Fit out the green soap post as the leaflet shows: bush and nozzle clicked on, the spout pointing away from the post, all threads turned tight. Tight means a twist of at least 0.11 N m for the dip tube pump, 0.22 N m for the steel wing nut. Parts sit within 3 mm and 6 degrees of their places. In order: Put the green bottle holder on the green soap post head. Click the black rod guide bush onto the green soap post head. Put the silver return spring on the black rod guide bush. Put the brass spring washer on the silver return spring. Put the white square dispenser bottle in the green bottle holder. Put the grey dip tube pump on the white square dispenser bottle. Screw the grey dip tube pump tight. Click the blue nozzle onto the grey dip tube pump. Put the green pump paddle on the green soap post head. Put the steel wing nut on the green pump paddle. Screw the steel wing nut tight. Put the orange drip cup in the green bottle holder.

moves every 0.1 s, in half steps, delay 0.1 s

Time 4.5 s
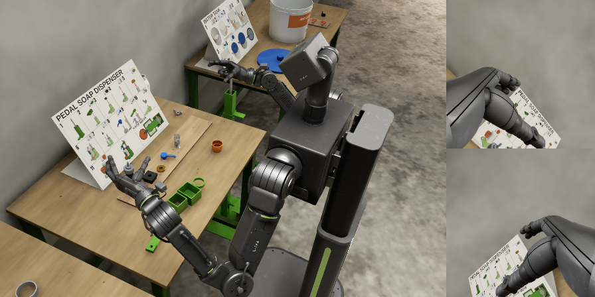C542 R499707586420492441444477579081t513489603i520589604m505590605r491534556l482533550e599766571 L439694452493484598600506508081t513510603i518411604m503411605r489410602l476412586e512763404

R432480389564448497500e429436586
R440490386573446497500e431420592
R449498394580446496500e432404593
R460510407585446499500e440390590
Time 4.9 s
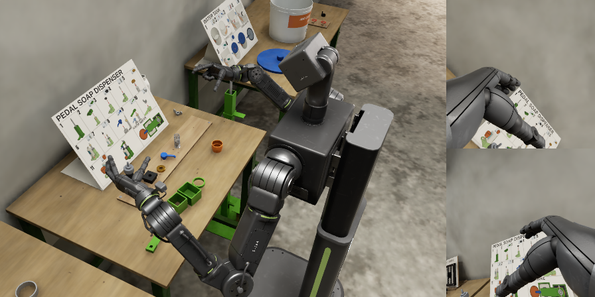C542 R487705568439517423425456549081t513489603i520589604m505590605r491534556l482533550e587758584 L439694452493484598600506508081t513510603i518411604m503411605r489410602l476412586e512763404

R473522430589448501500e451374587
R486530460590448502500e464364581
R498534487589450504500e475358570
R506532501587448507500e480358557
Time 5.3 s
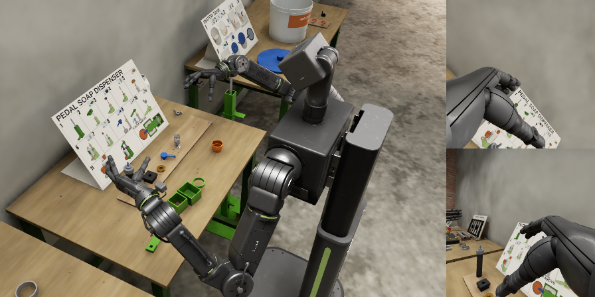C542 R482710554465560428417444493081t513489603i520589604m505590605r491534556l482533550e579739599 L439694452493484598600506508081t513510603i518411604m503411605r489410602l476412586e512763404

R514532503584444513500e477362542
R519530504581438515500e475368529
R525524509575434517500e482374520
R529518525570434518500e486374513
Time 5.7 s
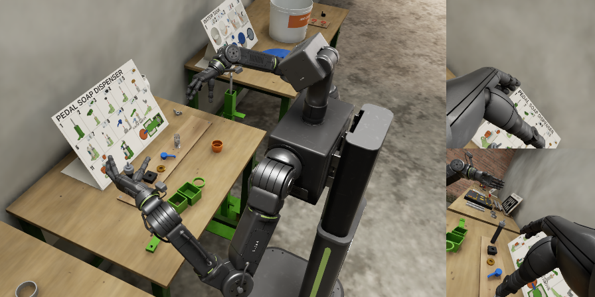C542 R484717555480587455431455443081t513489603i520589604m505590605r491534556l482533550e575717607 L439694452493484598600506508081t513510603i518411604m503411605r489410602l476412586e512763404

R533508544563436519500e499374506 Le500500500
R538498560555440521500e509380500
R540486572547444522500e521386496
R542476581540448522500e533392491
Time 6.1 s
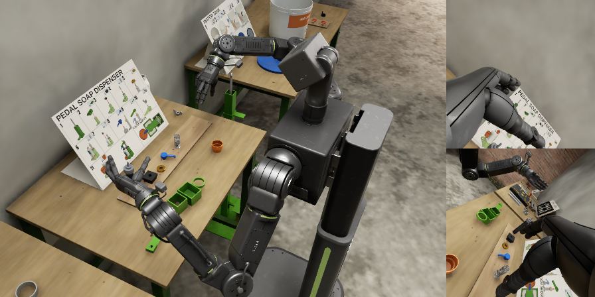C542 R488719561482596478458472414081t513489603i520589604m505590605r491534556l482533550e574697608 L439694452493484598600506508081t513510603i518411604m503411605r489410602l476412586e512763404

R545466584533454523500e537400486
R546458585528460524500e541410484
R547452584522464526500e546422482
R549448580518468526500e547432481
